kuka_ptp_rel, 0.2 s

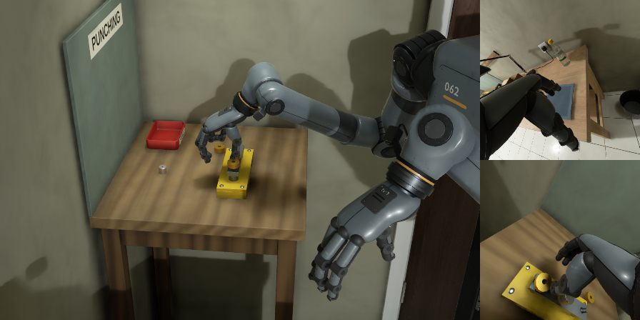R joints -16 25 24 129 18 -85 23, 401 -504 80, 1 0 -100, 85 -53 1, 45, tips 14 14 123, 26 76 125, 6 76 124, -13 40 66. L joints 41 62 -30 142 51 -101 69, 483 146 255, 0 0 -100, -100 0 0, 96, tips 17 13 122, 29 -106 123, 6 -107 125, -18 -107 121. Torso joints 676. Base. Camera 930 686 822, -38 -78 -50, -90 44 0

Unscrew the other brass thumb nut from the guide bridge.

R: PTP_REL {A1 2.29, A2 0.54, A3 -2.18, A4 -1.38, A5 -1.58, A6 -0.48, A7 1.48}
R: GRIP(42.1)
R: SET_thumb({thumb_x 0.7, thumb_y 1.6, thumb_z 0.1})
L: PTP_REL {A1 -0.12, A2 0.08, A3 0.14, A4 0.11, A5 0.04, A6 0.02, A7 0.00}
